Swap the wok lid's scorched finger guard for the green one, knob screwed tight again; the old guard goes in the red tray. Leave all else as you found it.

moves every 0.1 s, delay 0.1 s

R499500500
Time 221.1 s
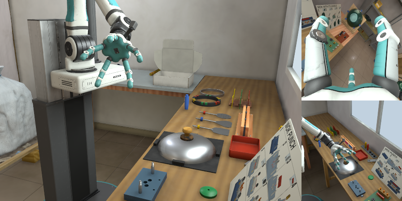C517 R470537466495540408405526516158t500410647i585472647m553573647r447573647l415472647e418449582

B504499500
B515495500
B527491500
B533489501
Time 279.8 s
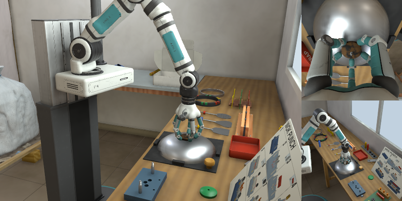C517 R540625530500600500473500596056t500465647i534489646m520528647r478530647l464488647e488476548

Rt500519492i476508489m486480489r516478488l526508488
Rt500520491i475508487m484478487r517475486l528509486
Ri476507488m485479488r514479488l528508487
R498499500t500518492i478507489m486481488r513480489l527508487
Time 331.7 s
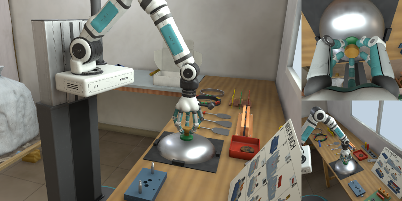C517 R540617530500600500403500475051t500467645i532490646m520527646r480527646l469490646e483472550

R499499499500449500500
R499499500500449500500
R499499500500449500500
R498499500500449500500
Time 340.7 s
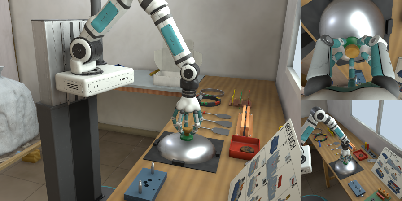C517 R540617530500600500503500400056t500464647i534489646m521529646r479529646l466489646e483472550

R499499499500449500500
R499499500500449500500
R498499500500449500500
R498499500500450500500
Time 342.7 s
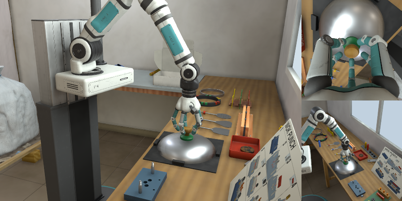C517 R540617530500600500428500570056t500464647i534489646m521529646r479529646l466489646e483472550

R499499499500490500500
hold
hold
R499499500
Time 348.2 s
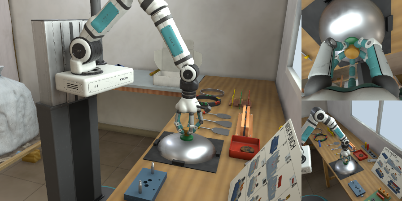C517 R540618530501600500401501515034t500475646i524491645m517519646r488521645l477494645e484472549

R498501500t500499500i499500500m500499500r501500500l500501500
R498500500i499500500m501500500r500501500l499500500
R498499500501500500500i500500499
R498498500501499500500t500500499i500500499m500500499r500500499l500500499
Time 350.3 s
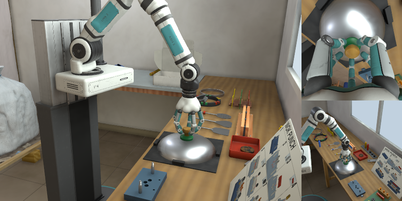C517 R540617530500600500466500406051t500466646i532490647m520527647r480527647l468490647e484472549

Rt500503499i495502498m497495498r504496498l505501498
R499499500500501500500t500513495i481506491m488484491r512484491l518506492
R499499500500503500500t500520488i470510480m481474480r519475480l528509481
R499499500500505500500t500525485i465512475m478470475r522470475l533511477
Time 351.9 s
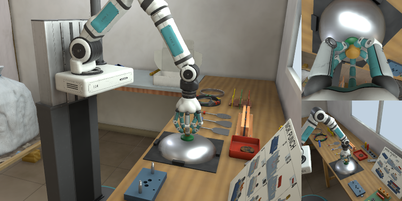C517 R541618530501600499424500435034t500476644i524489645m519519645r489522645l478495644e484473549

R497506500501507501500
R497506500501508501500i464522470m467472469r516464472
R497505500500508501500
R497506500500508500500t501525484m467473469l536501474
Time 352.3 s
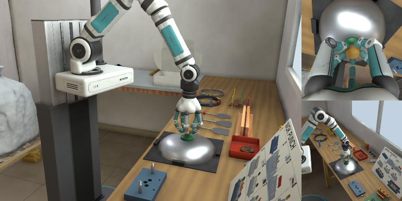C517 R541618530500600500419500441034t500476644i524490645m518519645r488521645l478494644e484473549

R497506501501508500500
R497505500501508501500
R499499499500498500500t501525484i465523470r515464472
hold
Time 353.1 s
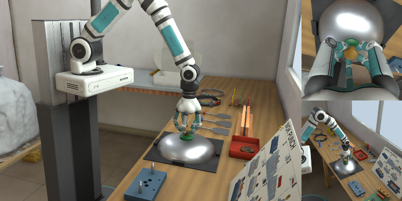C517 R541618530501600501418501443036t500476644i522499644m505524644r476515645l477486644e484473549

R499500500t500513493i482505489m491480489r517483489l521510489
Rt500500501i500501500m499500500r500499500l501500500
Rt500499500i500501500r499500500l500499500
Ri501501500m500501500
R498500500t500500499m500500499r500500499l501500499
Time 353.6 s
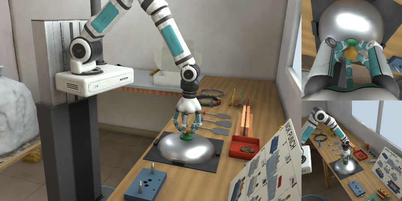C517 R541618530501600500417501444039t500475645i523498645m506526645r474517646l474486645e484473549

R498499500t500499499i501500499m500500499l500500499
R498493500t500495500i505498499m503503499r499504500l496499500
R499483500t500488501i513492501m511508501r498510501l489500501
R499472500499500498500t500484502i516490502m517509501r500515501l485501501
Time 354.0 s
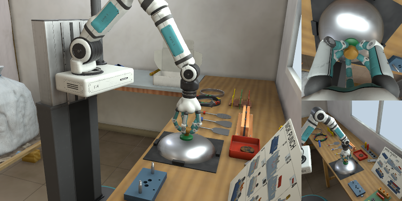C517 R541617530501600500417500444042t500472644i525498644m507527645r473518645l473485645e483472550

R498463500497500494500t500485502i515490502m516509502r499515501l485500501
R497462500496500488500t500487501i513493501m513508501r498514501l487499501
R497467501494500481500t500491501i510495501m508507501r497510501l491498501
R497472500493500478500t500495500m505504500l495499500
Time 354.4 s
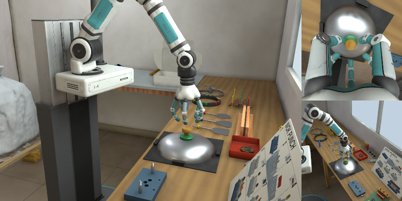C517 R541603530511599496418506444073t500455646i541487646m524537646r473534646l458485646e472462554

R497475500493500477500
R497480500493500480500
R497485501495500484500
R498488501496500487500
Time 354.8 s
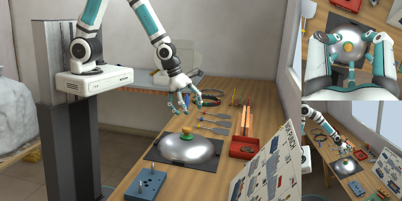C517 R541592530542590485423526442084t500450647i548485647m529541646r471540647l453484646e456454559

R498488499496500488500
R498487499495500488500
R498488500496500488500
R498491500497500489500
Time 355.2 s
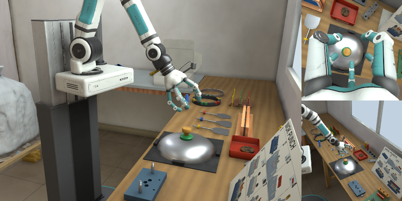C517 R541586530558578479429537440084t500450647i548485647m529541646r471540647l453484646e450452561

R498493500497500492500
hold
hold
R499499499
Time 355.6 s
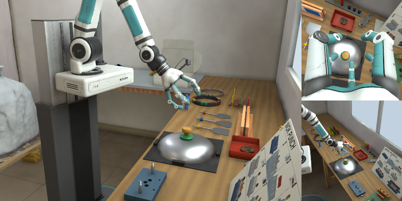C517 R541583530567570476434542438084t500450647i548485647m529541646r471540647l453484646e449452562

hold
hold
hold
hold
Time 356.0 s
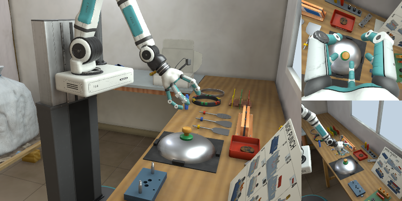C517 R541583530567570476434542438084t500450647i548485647m529541646r471540647l453484646e448452562

hold
hold
hold
hold
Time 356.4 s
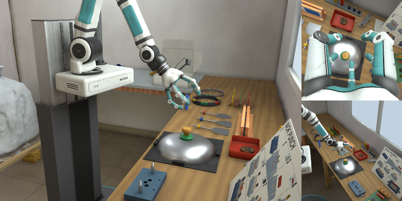C517 R541583530567570476434542438084t500450647i548485647m529541646r471540647l453484646e448452562

done
